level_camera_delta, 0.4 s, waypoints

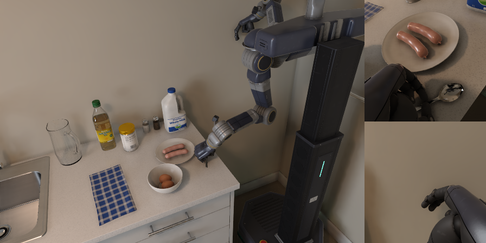R 294 460 1437, -7 100 -1, -75 -5 66, 69, tips 15 4 124, 24 87 126, 6 90 125, -10 40 66, -21 39 60. L 43 869 983, 20 93 30, 98 -19 -6, 0, tips 17 -35 106, 19 -53 108, 7 -45 63, -10 -43 56, -22 -42 51. Camera 877, -5 55 83, 100 8 0

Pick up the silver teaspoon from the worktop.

R500501500500500500481t500509500i500492500m500488500r500500500l500500500 L500501500500500500516t500510500i498485500m500501506r500503508l500501505
